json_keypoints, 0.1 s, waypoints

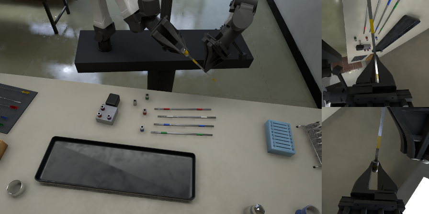R 378 1 296, 92 33 20, -38 67 63, 15. L 373 97 210, 35 -67 -65, 93 28 22, 5. Camera 897 -166 747, -56 12 -82, 11 99 7
{"right": {"points": [267.3, -38.9, 272.1, 384.6, -11.1, 285.4, 371.3, 12.5, 307.5]}, "left": {"points": [330.6, 177.2, 288.2, 384.8, 100.3, 212.7, 361.4, 93.1, 207.3]}}

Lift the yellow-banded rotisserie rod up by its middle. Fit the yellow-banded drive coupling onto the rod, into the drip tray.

{"right": {"points": [266.4, -37.9, 270.3, 381.8, -6.4, 286.3, 372.0, 10.8, 302.4]}, "left": {"points": [326.4, 173.8, 280.4, 378.7, 92.1, 209.1, 360.1, 85.9, 205.3]}}
